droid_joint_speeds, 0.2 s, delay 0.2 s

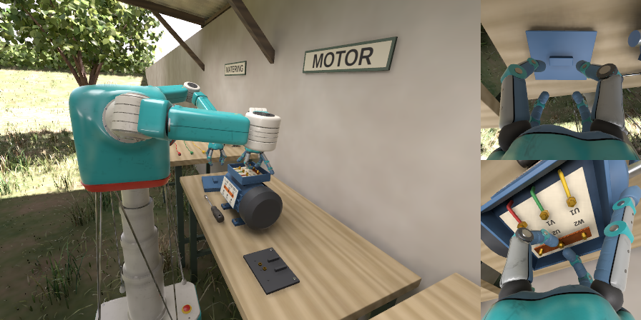R joints 80 35 -70 92 -95 90 -130, 462 -89 963, 0 0 -100, 92 39 0, 14, tips 0 -14 111, 93 0 112, 0 14 111, -96 0 108. L joints 86 59 -98 119 -96 64 27, 383 214 895, 1 0 -100, 63 -78 1, 64, tips 0 38 123, 38 0 123, 0 -39 123, -38 0 123. Torso joints 469. Base. Camera 81 -885 1291, 35 88 -32, 93 -36 5

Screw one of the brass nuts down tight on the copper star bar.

[-0.01, 0.01, 0.00, 0.01, 0.01, -0.01, -0.24, 0.88, 0.000, 0.000, 0.000, -0.015, 0.000, 0.010, 0.000, 0.000, 0.000, 0.000, 0.000, 0.000, 0.00, 0.00, 0.00, 0.00, 0.00, 0.00, 0.00, 0.50, 0.000, 0.000, 0.000, 0.000, 0.000, 0.000, 0.000, 0.000, 0.000, 0.000, 0.000, 0.000, 0.000, 0.000, 0.000, 0.00]
